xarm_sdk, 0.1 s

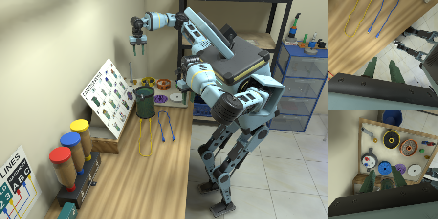R 442 -542 291, -1 1 -100, -100 6 1, 46. L 359 102 278, 0 -1 -100, -99 -14 0, 36. Base. Camera 837 1069 977, -28 -77 -57, -94 34 0
right.set_servo_cartesian([441.9, -541.6, 291.2, 179.6, 0.5, -93.7])
right.set_gripper_position(353)
left.set_servo_cartesian([359.2, 101.7, 277.6, 179.9, -0.3, -81.8])
left.set_gripper_position(277)
base.move(0.0, 0.0, 0.0)

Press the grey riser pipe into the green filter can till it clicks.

right.set_servo_cartesian([455.3, -585.5, 263.2, 179.9, 0.1, -108.7])
left.set_servo_cartesian([359.2, 101.7, 277.5, 179.8, -0.3, -81.9])
base.move(0.1, 0.1, 0.0)
